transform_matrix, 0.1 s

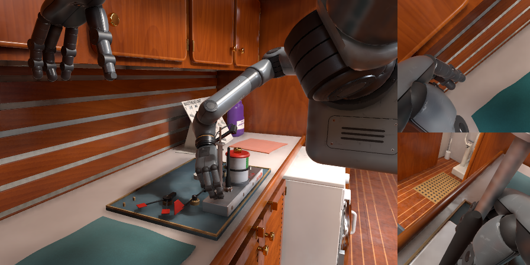R 380 -61 66, -30 -4 -95, -25 97 4, 23, tips 16 28 124, 25 68 125, 6 67 124, -13 40 59. L 427 333 398, 1 0 -100, -100 0 -1, 96, tips 17 13 122, 29 -106 123, 6 -107 125, -18 -107 121. Base. Camera 47 630 390, 49 -85 -20, -87 -50 -1
right matrix: -0.921 -0.247 -0.302 0.380 -0.248 0.968 -0.036 -0.061 0.301 0.042 -0.953 0.066; gripper: 0.023; thumb: 0.016 0.028 0.124; index: 0.025 0.068 0.125; middle: 0.006 0.067 0.124; ring: -0.013 0.040 0.059
left matrix: -0.001 -1.000 0.006 0.427 -1.000 0.001 -0.003 0.333 0.003 -0.006 -1.000 0.398; gripper: 0.096; thumb: 0.017 0.013 0.122; index: 0.029 -0.106 0.123; middle: 0.006 -0.107 0.125; ring: -0.018 -0.107 0.121
base: 0.000 0.000 0.000

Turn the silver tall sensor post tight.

right matrix: -0.920 -0.251 -0.301 0.381 -0.253 0.967 -0.033 -0.060 0.299 0.045 -0.953 0.065; gripper: 0.026; thumb: 0.016 0.025 0.124; index: 0.025 0.070 0.125; middle: 0.006 0.068 0.124
left matrix: -0.001 -1.000 0.005 0.428 -1.000 0.001 -0.003 0.335 0.003 -0.005 -1.000 0.397
